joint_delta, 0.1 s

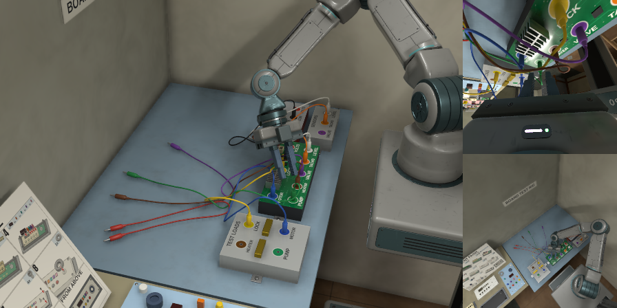R joints 61 67 59 120 -36 56 -109, 379 -6 102, -40 46 -79, -76 -65 1, 22. Torso joints 607. Base. Camera 214 1172 1008, 21 -78 -58, -96 -26 1

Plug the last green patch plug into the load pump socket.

R471450517478479512504500 B500500500
